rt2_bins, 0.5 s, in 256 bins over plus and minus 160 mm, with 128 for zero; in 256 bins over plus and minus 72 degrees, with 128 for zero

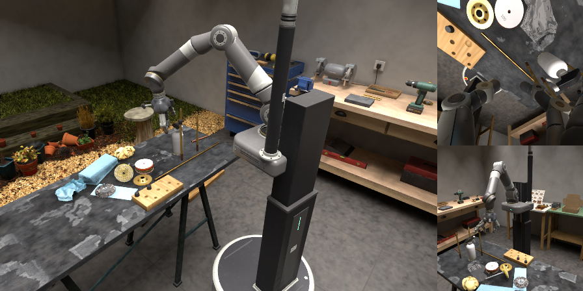R 565 266 277, -5 -14 -99, 79 -61 5, 36, tips 0 -31 176, 30 124 157, 0 29 178, -30 122 159. Base. Camera -718 991 1024, 66 -56 -51, -64 -77 3

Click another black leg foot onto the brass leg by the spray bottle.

0 90 196 83 128 128 126 193 128 128 128 128 128 128 128 128 128 128 128 128 128 128 128
